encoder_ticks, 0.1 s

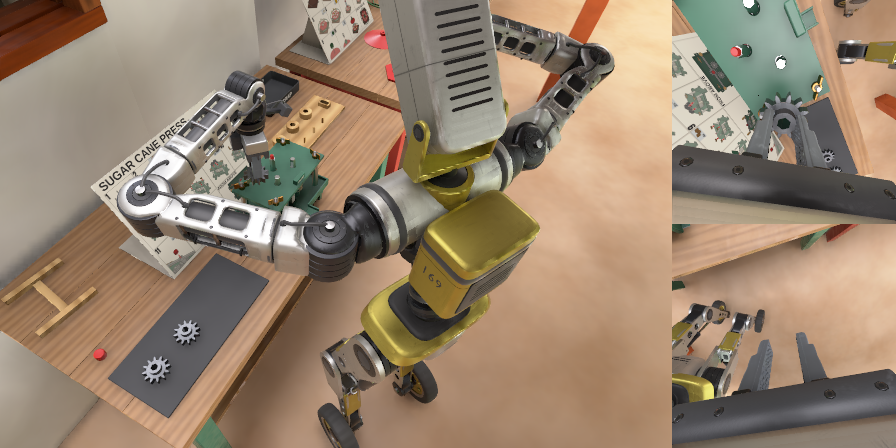R joints 132 77 -114 123 -73 100 20, 331 -320 308, 1 0 -100, 43 -90 1, 30. L joints 92 47 -81 111 -85 100 -39, 407 182 263, 0 0 -100, -98 22 0, 25. Torso joints 456. Base. Camera -267 455 975, 49 -38 -79, -56 -83 5
3549,2925,754,3449,1213,3180,2273,30,3093,2587,1130,3311,1081,3183,1610,25,456,0,0,2048

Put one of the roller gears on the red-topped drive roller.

3553,2923,757,3446,1219,3186,2273,30,3133,2487,1107,3210,1093,3179,1673,0,453,0,0,2048
